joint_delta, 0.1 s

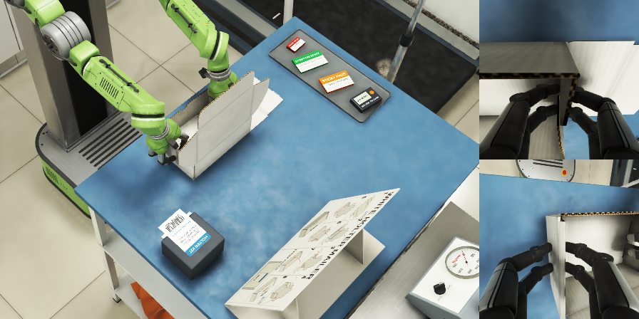R joints 1 -6 61 36 54 -111 -55, 524 -131 49, 0 30 -95, 0 95 30, 14, tips 19 -17 144, 18 13 145, -18 12 145, -18 -16 143. L joints -16 -3 27 75 25 -98 -46, 540 87 19, 31 0 -95, 3 100 1, 0, tips 19 9 141, 18 -4 142, -18 -6 140, -18 8 140. Torso joints 808. Base. Camera 1257 -806 1581, -32 43 -84, 73 68 7

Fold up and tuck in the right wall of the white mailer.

R467506491504427509527486t500507498i500477488m500477488r500513496 L500504485489487524490500t500484491i500507500m500512494r500487494 B500500500
